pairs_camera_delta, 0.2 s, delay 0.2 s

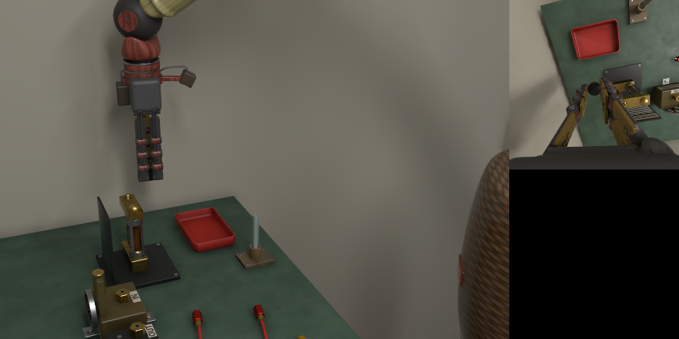R -196 -6 1210, 0 91 41, 26 40 -88, 23. Camera 654, 1 -91 -42

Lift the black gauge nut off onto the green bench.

position x=+4 y=+38 z=+31 rotation rx=+0.3 ry=+14.7 rz=+6.9 grip=-6
